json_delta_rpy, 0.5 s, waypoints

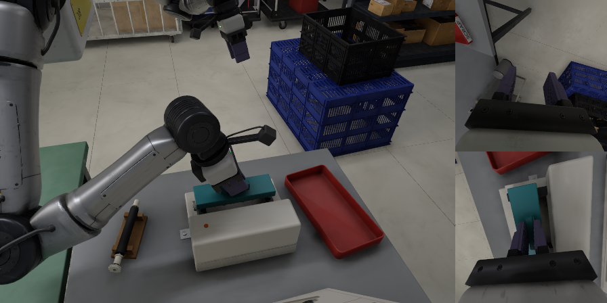R 350 -392 117, 42 0 -91, 0 -100 0, 13. L 454 12 186, 24 -24 -94, -1 97 -25, 51. Base. Camera 252 -803 583, 15 73 -67, 98 -21 -1

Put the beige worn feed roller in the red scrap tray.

{"right": {"position": {"x": 16.4, "y": 14.4, "z": 62.5}, "rotation": {"roll": 0.0, "pitch": -0.1, "yaw": 8.7}, "grip": 0.00}, "left": {"position": {"x": 22.1, "y": -13.2, "z": -17.7}, "rotation": {"roll": -0.5, "pitch": 13.9, "yaw": 14.6}, "grip": 0.45}}
